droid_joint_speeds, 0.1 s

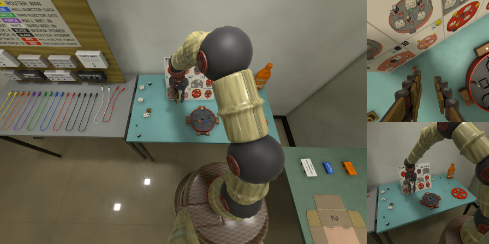R joints -16 20 29 87 0 43 49, 597 167 84, 0 -1 -100, -53 -85 1, 24. Torso joints 73. Base. Camera 40 188 856, 45 -4 -89, -8 -100 0

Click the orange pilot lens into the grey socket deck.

[-0.08, 0.24, -0.01, -0.20, -0.03, -0.01, -0.82, 0.82, 0.000, 0.000, 0.000, 0.00]
